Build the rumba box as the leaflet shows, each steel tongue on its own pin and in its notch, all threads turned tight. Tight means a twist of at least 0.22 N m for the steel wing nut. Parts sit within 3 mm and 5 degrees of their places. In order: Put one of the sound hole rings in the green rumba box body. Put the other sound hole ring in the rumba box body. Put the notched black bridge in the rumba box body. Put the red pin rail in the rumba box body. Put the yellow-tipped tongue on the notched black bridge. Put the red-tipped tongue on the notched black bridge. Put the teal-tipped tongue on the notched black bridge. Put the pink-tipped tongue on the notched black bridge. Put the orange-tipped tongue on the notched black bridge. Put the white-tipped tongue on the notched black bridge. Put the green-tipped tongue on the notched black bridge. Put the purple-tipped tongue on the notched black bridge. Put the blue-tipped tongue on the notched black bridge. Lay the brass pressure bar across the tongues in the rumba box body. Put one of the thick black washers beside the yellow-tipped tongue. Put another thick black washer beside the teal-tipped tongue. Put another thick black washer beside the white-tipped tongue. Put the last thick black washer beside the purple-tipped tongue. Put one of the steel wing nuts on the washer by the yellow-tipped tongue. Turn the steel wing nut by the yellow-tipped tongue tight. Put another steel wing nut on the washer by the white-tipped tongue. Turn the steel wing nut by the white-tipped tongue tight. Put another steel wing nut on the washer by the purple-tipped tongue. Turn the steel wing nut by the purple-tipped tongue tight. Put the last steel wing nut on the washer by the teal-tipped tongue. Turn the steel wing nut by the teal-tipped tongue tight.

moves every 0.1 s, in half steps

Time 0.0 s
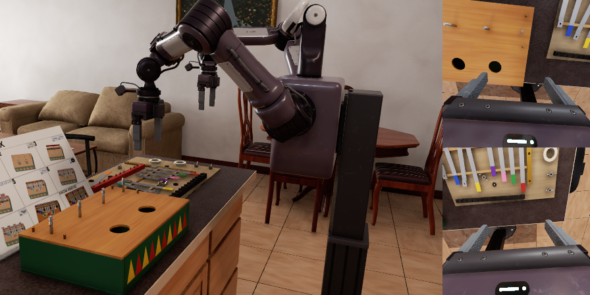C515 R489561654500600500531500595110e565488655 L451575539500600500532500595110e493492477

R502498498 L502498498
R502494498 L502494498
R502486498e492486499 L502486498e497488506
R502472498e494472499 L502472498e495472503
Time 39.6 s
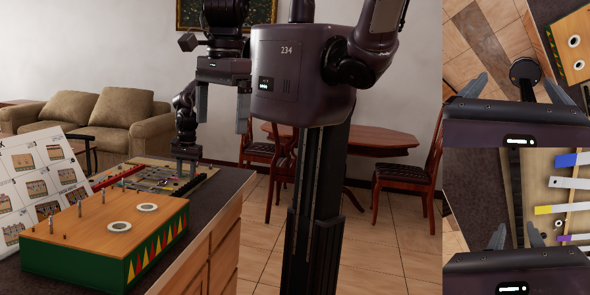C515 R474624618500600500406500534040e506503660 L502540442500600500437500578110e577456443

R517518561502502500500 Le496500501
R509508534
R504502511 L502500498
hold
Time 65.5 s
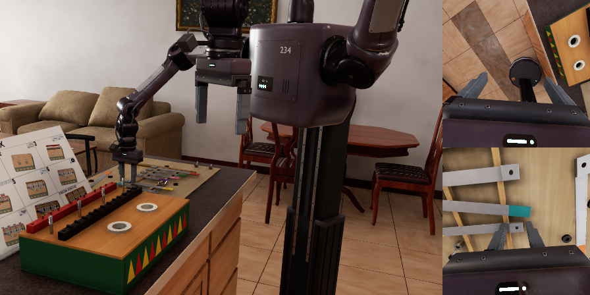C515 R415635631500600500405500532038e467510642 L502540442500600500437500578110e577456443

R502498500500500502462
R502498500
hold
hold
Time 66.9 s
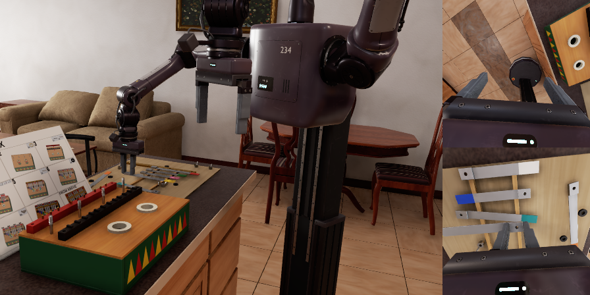C515 R419622618499600500405499532026e473509647 L502540442500600500437500578110e577456443

R524458405
R520458404
R518456404
R518456404
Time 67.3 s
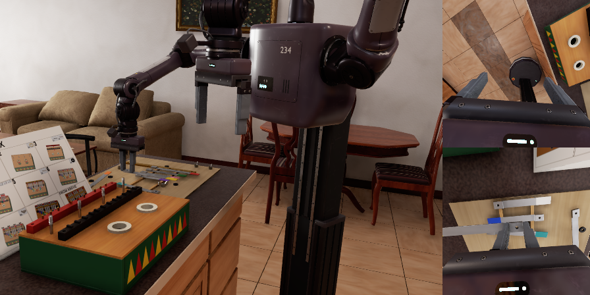C515 R422614599499600500405499532026e469509644 L502540442500600500437500578110e577456443

R515456403
R511454402
R509454402
R506456404
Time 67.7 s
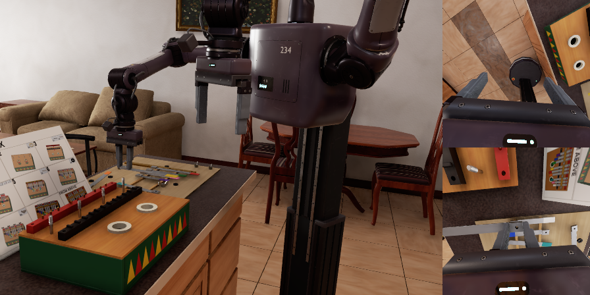C515 R425603575499600500405499532026e460508635 L502540442500600500437500578110e577456443

R498462403
R491470400
R485482397e447492407
R481494396e452488402
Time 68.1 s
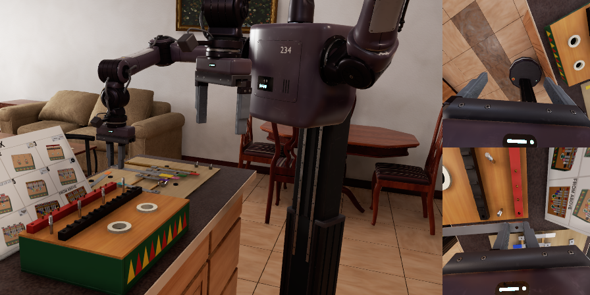C515 R422597553500600500405500532026e449507618 L502540442500600500437500578110e577456443

R475498397e461482395
R470498401e470474390
R466496402e479480386
R464498404e489492387
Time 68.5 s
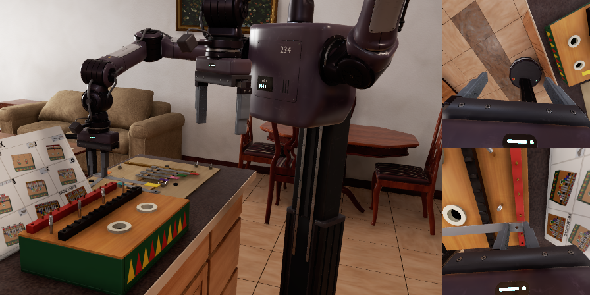C515 R415597530500600500405500532026e442503595 L502540442500600500437500578110e577456443

R464502406
R461504409
R469506427
R481514451
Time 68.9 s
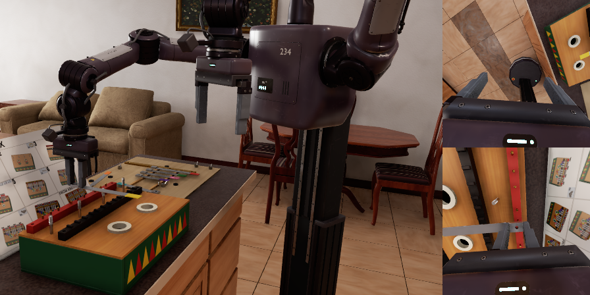C515 R407598511500600500405500532026e443505572 L502540442500600500437500578110e577457444

R491528476
R499540496
R501528504
hold
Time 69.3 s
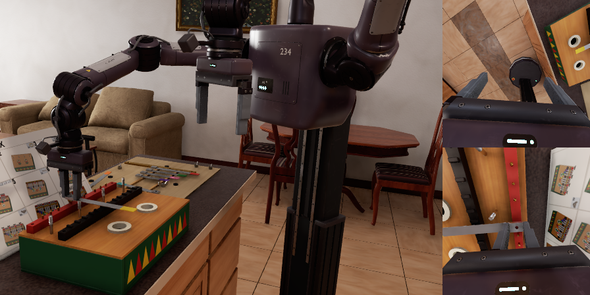C515 R405605507499600500405499532026e444509566 L502540442500600500437500578110e577457444

hold
hold
hold
hold
hold
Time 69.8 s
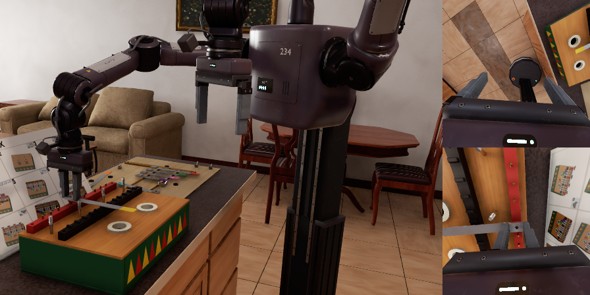C515 R405605507499600500405499532026e444509566 L502540442500600500437500578110e577457444

R503498505
hold
hold
hold
R504500503498500500500
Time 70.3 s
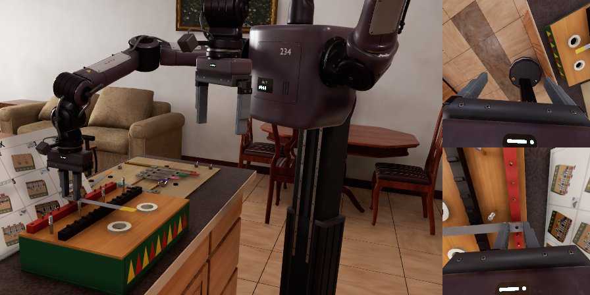C515 R405605508499600500405499532026e444509566 L502540442500600500437500578110e577457444

R504502503498502500500
R504506503
R504510503
R504514503
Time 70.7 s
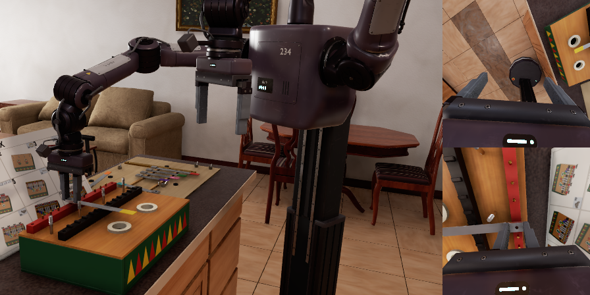C515 R405608508500600499405500533026e444510566 L502540442500600500437500578110e577457444

R504514503
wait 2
R504500503500500500510
R504500503500500500508
hold
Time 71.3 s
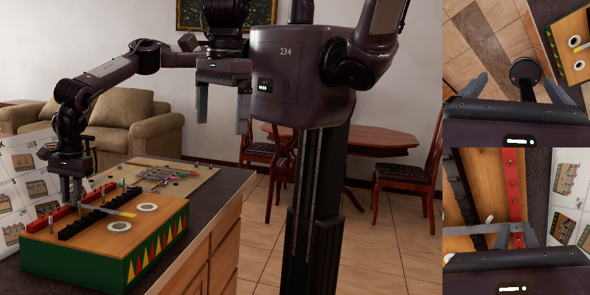C515 R405609508499600499405500533026e444511566 L502540442500600500437500578110e577457444

hold
hold
hold
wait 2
R503478505
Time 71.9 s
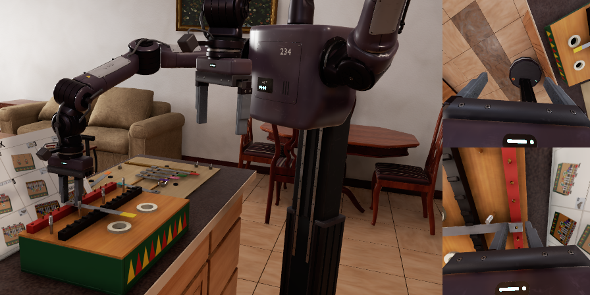C515 R405609508500600499405500533033e444511566 L502540442500600500437500578110e577457444

R504458513
R506450529
R511456550
R512462569e490470567
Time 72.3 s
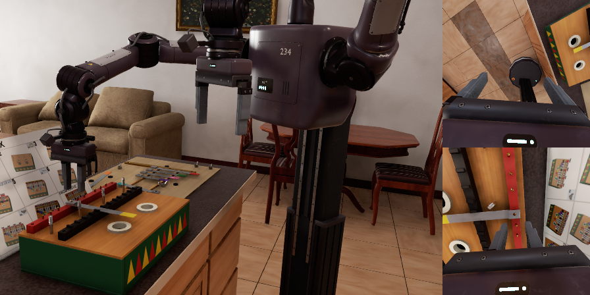C515 R406600513499600499405500533034e442506575 L502540442500600500437500578110e577457444

R514470583500500500504
R516484593
R519500602
R519508606
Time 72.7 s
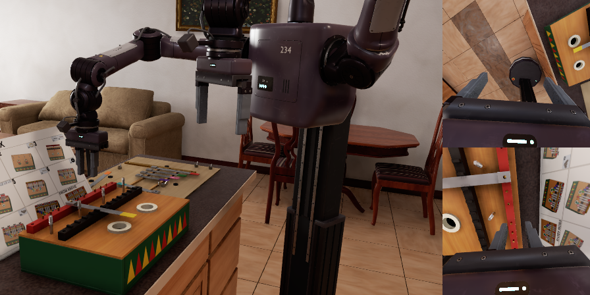C515 R409597534499600499405499533034e442503596 L502540442500600500437500578110e577456443

R519512606
R519514604
R521514604
R521516604
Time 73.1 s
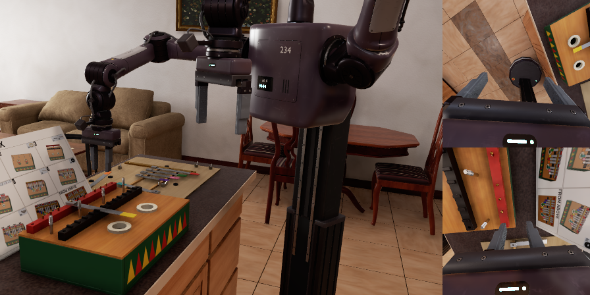C515 R413600557499600499405499533038e448504617 L502540442500600500437500578110e577456443

R519518604
R519518604
R519518604
R519518604
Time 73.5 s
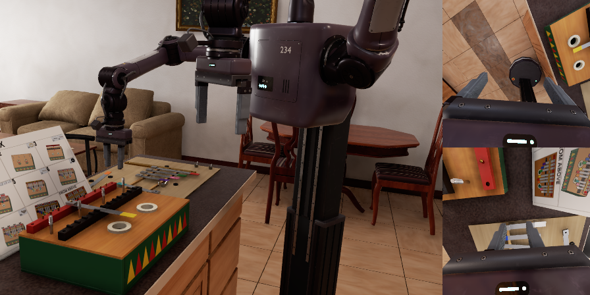C515 R416604580499600499405500533038e459507635 L502540442500600500437500578110e577456443

R519516602
R519516602
R519518602
R519518604e555514537
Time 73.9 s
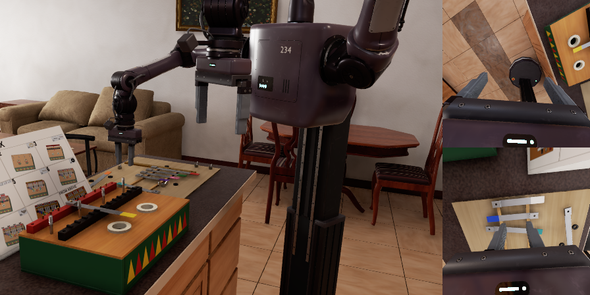C515 R420609603499600499405500532038e473509647 L502540442500600500437500578110e577456443

R519518604
R519518602500498500500
R519518604
R519516602
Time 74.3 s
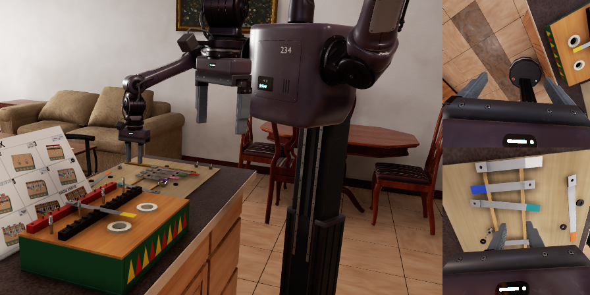C515 R424613626500600499405500532038e485511654 L502540442500600500437500578110e577456443

R519518602e532504515
R519518604e523504511
R517516604e519500507
R519516604502500500500e512498504
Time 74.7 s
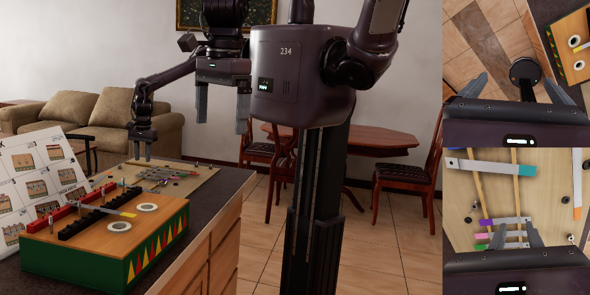C515 R427617649500600499405500532038e492511657 L502540442500600500437500578110e577456443

R519518602e502496500
R519518602e494502499
R517518602
R518516598
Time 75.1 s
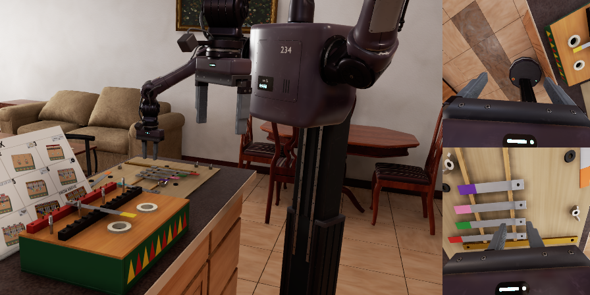C515 R431622672500600499405500532038e491511656 L502540442500600500437500578110e577456443

R517514588
R510508552
hold
R502496498
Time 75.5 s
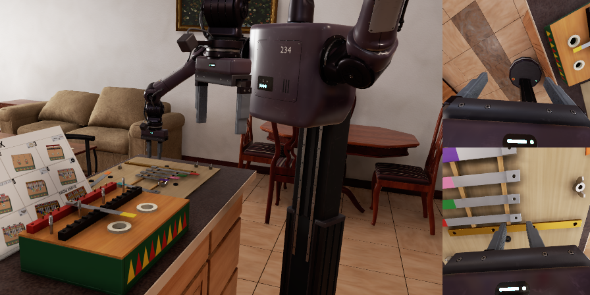C515 R433624684500600500405500531038e488511655 L502540442500600500437500578110e577456443

hold
hold
hold
R502500498
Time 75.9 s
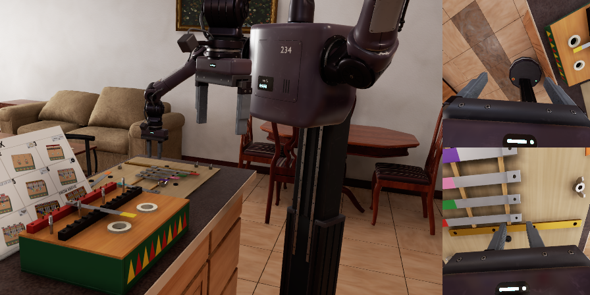C515 R433624684500600500405500532038e488511655 L502540442500600500437500578110e577456443

R501498496
hold
R504498499
hold
